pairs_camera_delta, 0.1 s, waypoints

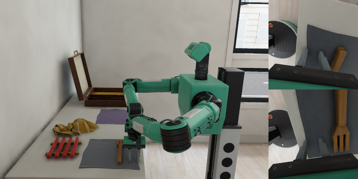R -1 314 1428, -2 97 24, -100 -1 -2, 32. L -1 363 1254, -2 97 26, -100 -2 -2, 32. Base. Camera 686, 2 -97 -25

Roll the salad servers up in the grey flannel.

R: position x=+1 y=+2 z=+0 rotation rx=+0.0 ry=-0.2 rz=+0.2 grip=-3 | L: position x=+1 y=+1 z=+0 rotation rx=-0.2 ry=-0.5 rz=+0.0 grip=-3 | base forward=+0 left=+0 turn_left=+0.0
